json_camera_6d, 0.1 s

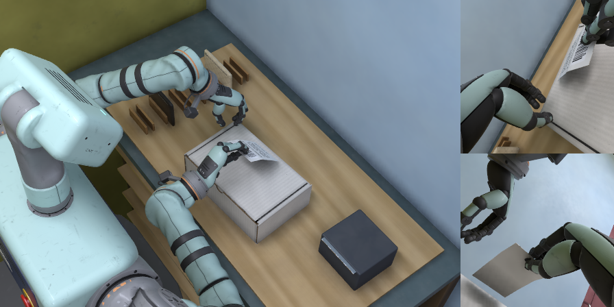R 22 -5 1466, 71 -18 68, 35 -75 -56, 0, tips 13 34 104, 20 41 105, 4 43 105. L -2 -72 1553, -1 61 79, -97 17 -14, 17, tips 13 -24 105, 18 -54 105, 3 -54 105. Base. Camera 1334, 1 -61 -79
{"right": {"position": [0.022, -0.005, 1.466], "rotation": [-0.612, -0.635, 0.471, 0.346, -0.750, -0.563], "gripper": 0.000, "thumb": [0.013, 0.034, 0.104], "index": [0.020, 0.041, 0.105], "middle": [0.004, 0.043, 0.105]}, "left": {"position": [-0.002, -0.072, 1.553], "rotation": [0.223, 0.773, -0.593, -0.975, 0.171, -0.144], "gripper": 0.017, "thumb": [0.013, -0.024, 0.105], "index": [0.018, -0.054, 0.105], "middle": [0.003, -0.054, 0.105]}, "base": [0.000, 0.000, 0.000]}

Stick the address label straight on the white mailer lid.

{"right": {"position": [0.021, 0.003, 1.474], "rotation": [-0.598, -0.647, 0.473, 0.350, -0.742, -0.572], "gripper": 0.000, "thumb": [0.016, 0.049, 0.098], "index": [0.016, 0.030, 0.100], "middle": [0.004, 0.037, 0.102]}, "left": {"position": [-0.002, -0.072, 1.554], "rotation": [0.223, 0.774, -0.593, -0.975, 0.171, -0.144], "gripper": 0.017, "thumb": [0.013, -0.025, 0.105], "index": [0.018, -0.054, 0.105], "middle": [0.003, -0.053, 0.105]}, "base": [0.000, 0.000, 0.000]}
